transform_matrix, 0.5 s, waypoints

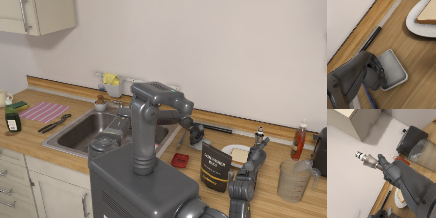R 518 -41 243, 54 80 26, 82 -57 6, 0, tips 64 96 78, 23 43 57, 5 43 52, -12 41 46, -28 38 49. L 669 320 0, 2 0 -100, -100 1 -2, 4, tips 17 -33 107, 18 -61 108, 6 -43 74, -10 -40 66, -22 -39 60. Base. Camera -418 -475 865, 64 62 -45, 70 -71 2
right matrix: -0.196 0.817 0.543 0.518 -0.179 -0.574 0.799 -0.041 0.964 0.059 0.258 0.243; gripper: 0.000; thumb: 0.064 0.096 0.078; index: 0.023 0.043 0.057; middle: 0.005 0.043 0.052; ring: -0.012 0.041 0.046; little: -0.028 0.038 0.049
left matrix: -0.008 -1.000 0.021 0.669 -1.000 0.008 0.002 0.320 -0.003 -0.021 -1.000 0.000; gripper: 0.004; thumb: 0.017 -0.033 0.107; index: 0.018 -0.061 0.108; middle: 0.006 -0.043 0.074; ring: -0.010 -0.040 0.066; little: -0.022 -0.039 0.060
base: 0.000 0.000 0.000

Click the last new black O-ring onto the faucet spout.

right matrix: -0.190 0.817 0.544 0.518 -0.177 -0.574 0.800 -0.041 0.966 0.056 0.254 0.243; thumb: 0.065 0.095 0.079; index: 0.023 0.045 0.056; middle: 0.005 0.045 0.052; ring: -0.012 0.043 0.046; little: -0.028 0.040 0.048
left matrix: -0.008 -1.000 0.022 0.669 -1.000 0.008 0.003 0.321 -0.003 -0.021 -1.000 0.000; gripper: 0.001; thumb: 0.017 -0.035 0.106; index: 0.018 -0.058 0.107; middle: 0.006 -0.043 0.072; ring: -0.010 -0.040 0.064; little: -0.021 -0.039 0.058
base: 0.000 0.000 -0.001
